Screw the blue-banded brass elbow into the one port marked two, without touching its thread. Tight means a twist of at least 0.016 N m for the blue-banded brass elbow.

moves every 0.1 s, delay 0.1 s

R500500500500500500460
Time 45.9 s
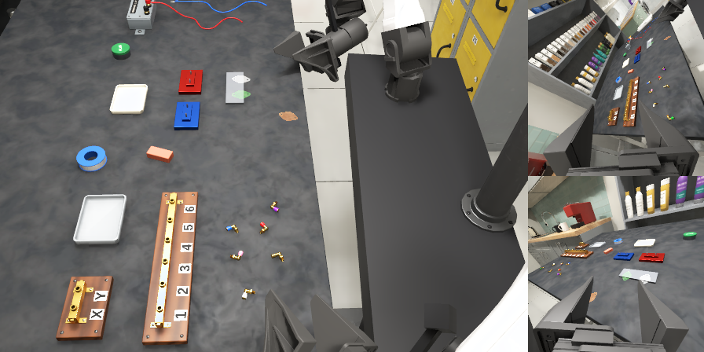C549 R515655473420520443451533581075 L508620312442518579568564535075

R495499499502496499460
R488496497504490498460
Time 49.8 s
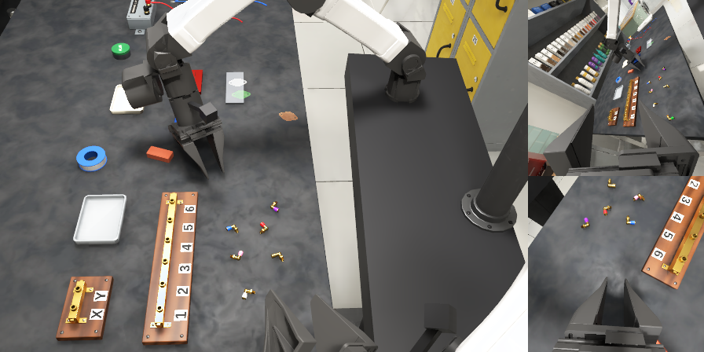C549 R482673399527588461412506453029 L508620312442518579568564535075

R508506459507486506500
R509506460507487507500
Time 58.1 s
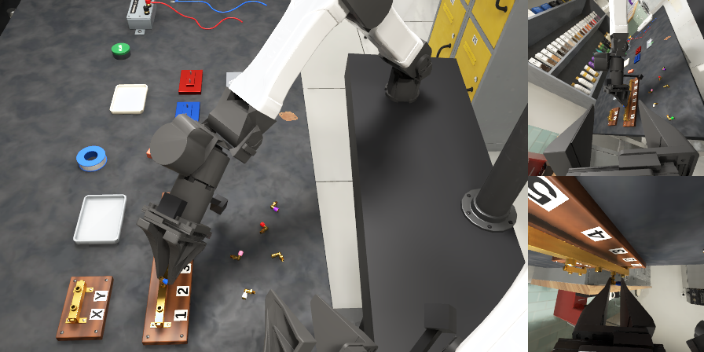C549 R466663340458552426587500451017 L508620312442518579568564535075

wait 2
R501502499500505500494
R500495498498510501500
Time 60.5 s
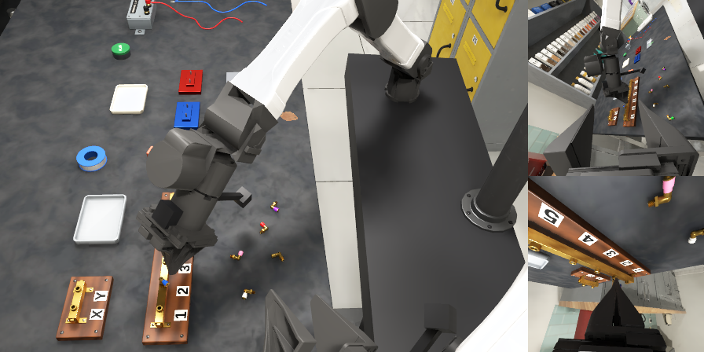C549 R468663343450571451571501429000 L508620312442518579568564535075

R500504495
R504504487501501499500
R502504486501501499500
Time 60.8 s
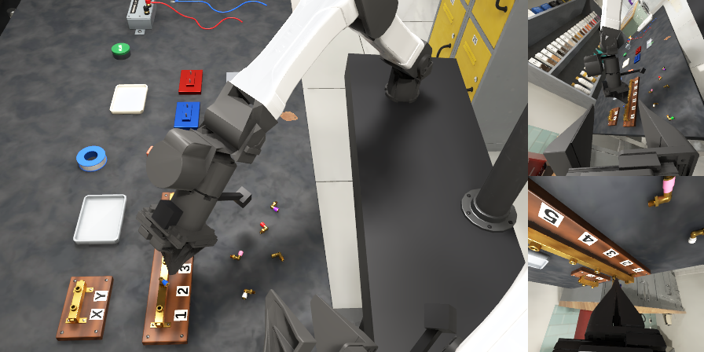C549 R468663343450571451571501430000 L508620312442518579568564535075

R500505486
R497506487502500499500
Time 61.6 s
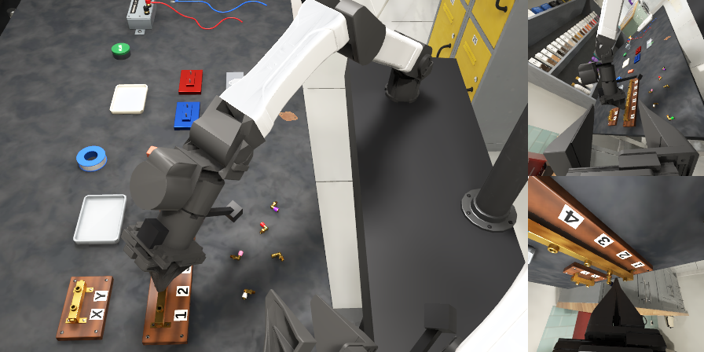C549 R464663336450572451570501429000 L508620312442518579568564535075

R485503509500499500500
R486497511499500501500
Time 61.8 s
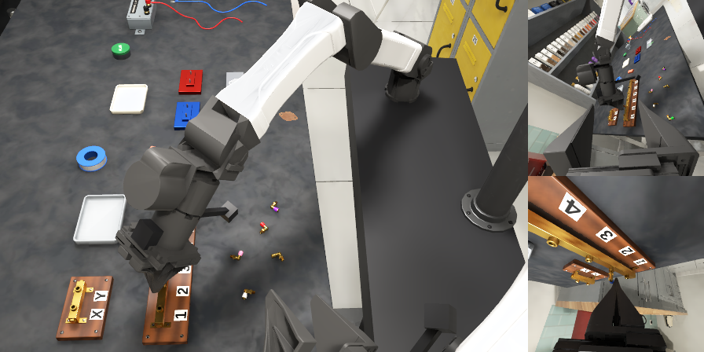C549 R462663336450572451571501430000 L508620312442518579568564535075

R486492511498501502500
R491492512
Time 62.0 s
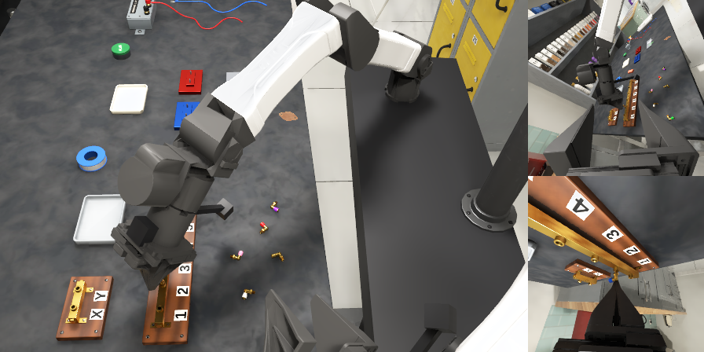C549 R461662337451572450571501430000 L508620312442518579568564535075

R499495512
R507495511
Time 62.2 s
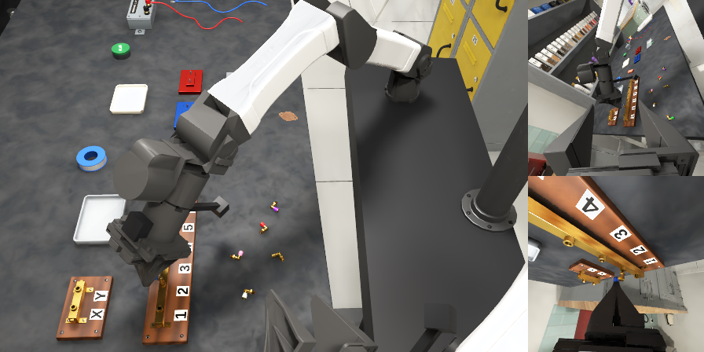C549 R459662339450571450571500429000 L508620312442518579568564535075

R511496509499499501500
R513496509
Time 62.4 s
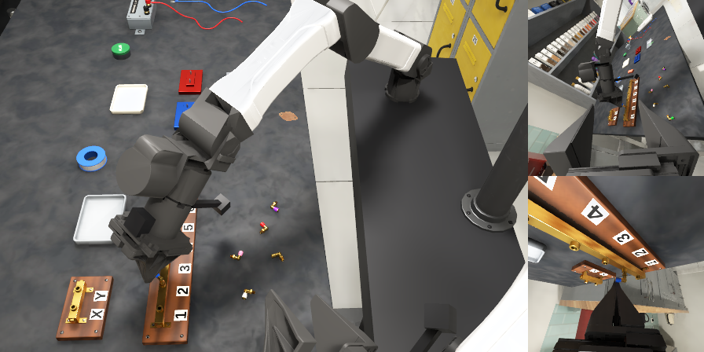C549 R460662340449570450571501429000 L508620312442518579568564535075

R515496508
R515496505
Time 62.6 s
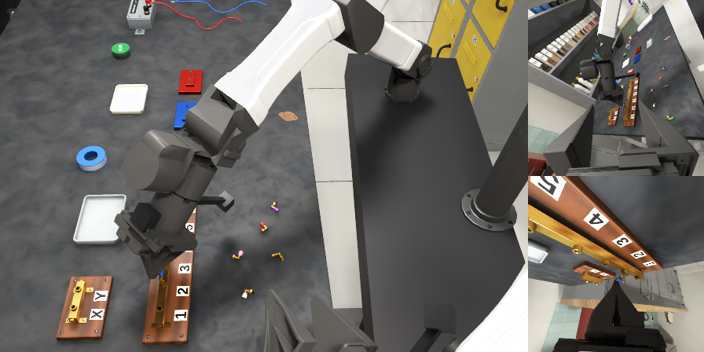C549 R462662341449569449571501429000 L508620312442518579568564535075

R516495501500500500500
R516494495
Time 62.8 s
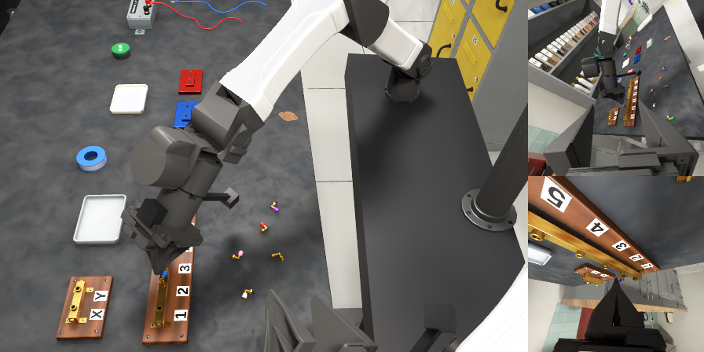C549 R464662343449570450571501429000 L508620312442518579568564535075

R514494491
R510499488500500500500
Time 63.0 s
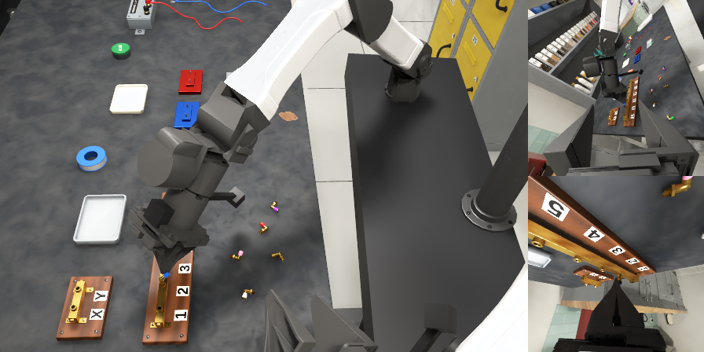C549 R466662343450571450571501429000 L508620312442518579568564535075

R507504487501500498500
R502505487501500498500
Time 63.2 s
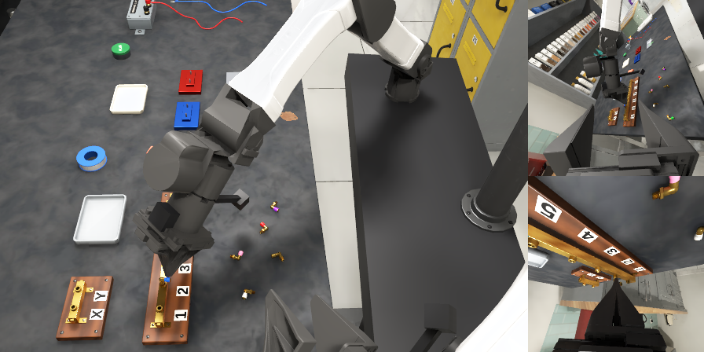C549 R468663342449571451570501429000 L508620312442518579568564535075

R497506486501500499500
R494508488
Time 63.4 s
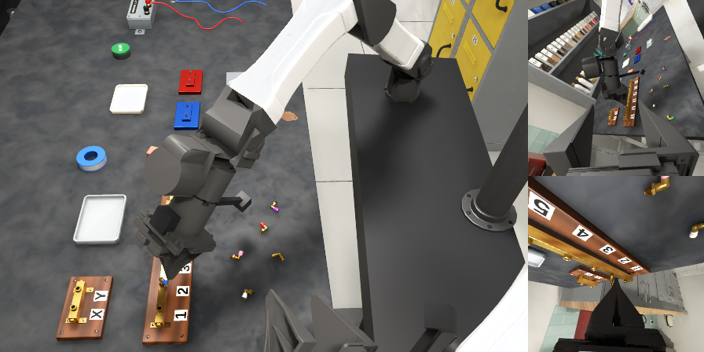C549 R468662340450571451570501429000 L508620312442518579568564535075

R493509490502500498500
R490510493
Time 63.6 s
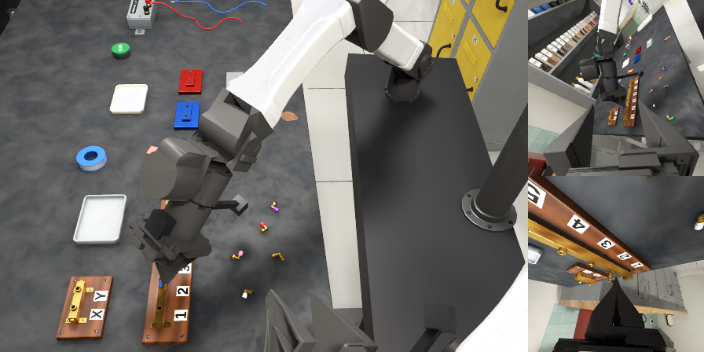C549 R466662338449571451570502429000 L508620312442518579568564535075

R488509497
R488506500501499499500
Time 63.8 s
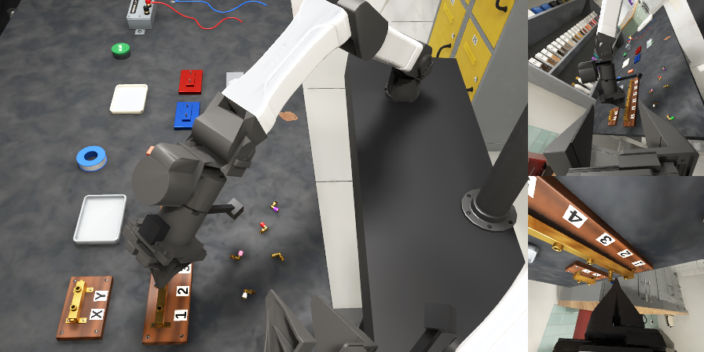C549 R464663337450572452570501429000 L508620312442518579568564535075

R486503505
R485499509499499500500
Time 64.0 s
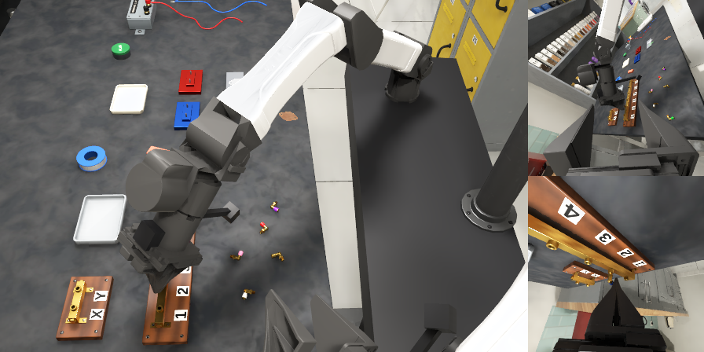C549 R463663336450572452571501429000 L508620312442518579568564535075

R486496511499500501500
R488494512498500502500
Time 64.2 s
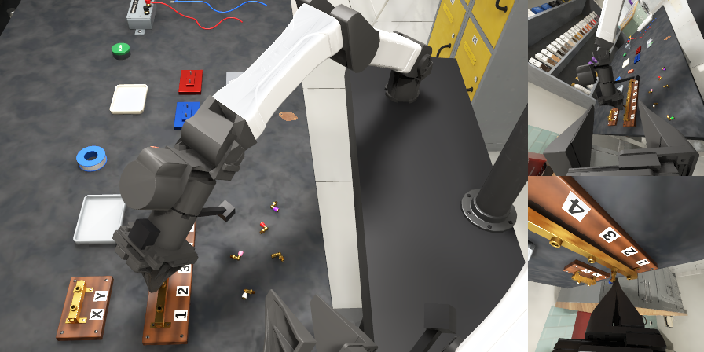C549 R461663337451572451571500430000 L508620312442518579568564535075

R492492513498501503500
R499493513
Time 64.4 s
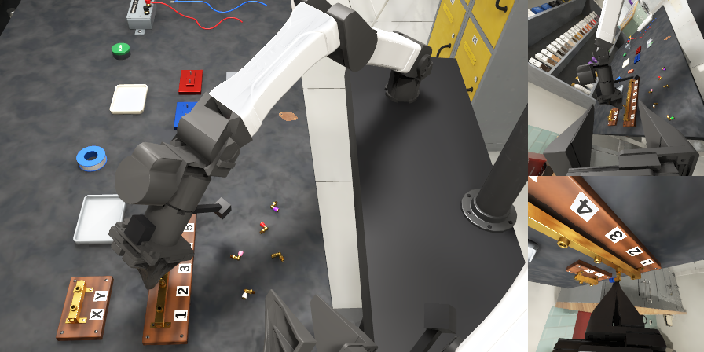C549 R460663338451571450571500430000 L508620312442518579568564535075

R505494512500500501500
R508494511
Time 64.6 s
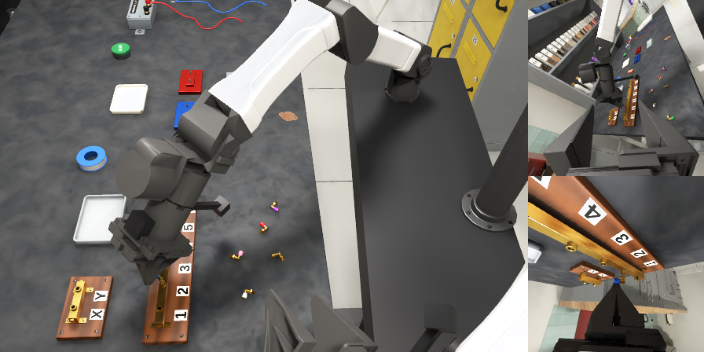C549 R460663340450570450571500430000 L508620312442518579568564535075

R511495511500500500500
R513495508
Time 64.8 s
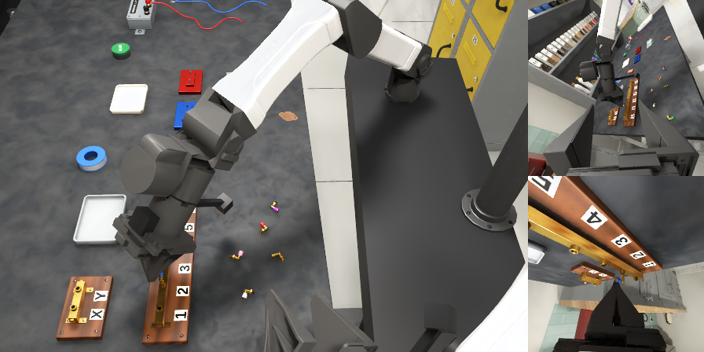C549 R461662341450570449571500430000 L508620312442518579568564535075

R515495505499501500500
R514494501499501501500
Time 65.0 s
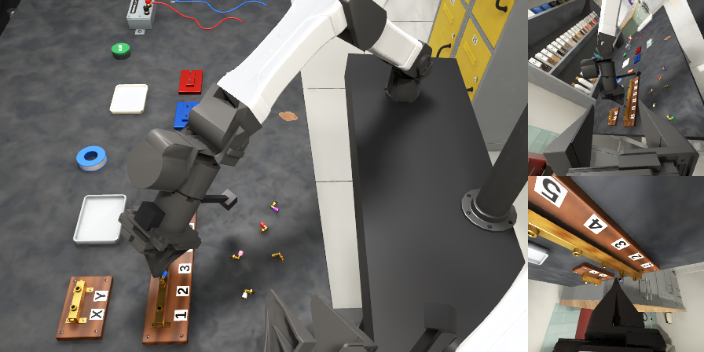C549 R463662342450570449571500430000 L508620312442518579568564535075

R515494495499501501500
R513498490500500500500
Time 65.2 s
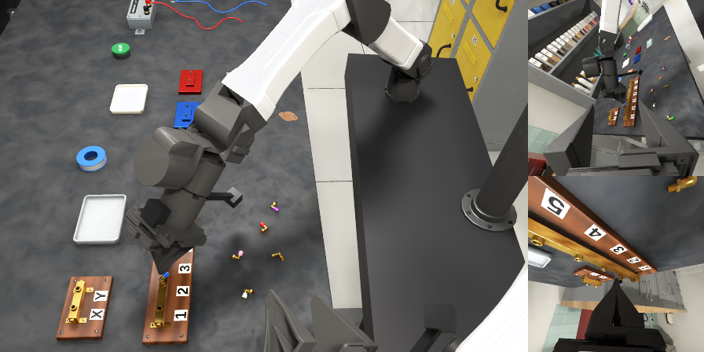C549 R465662343450571450571500429000 L508620312442518579568564535075

R511504487501500499500
R506505487501500499500
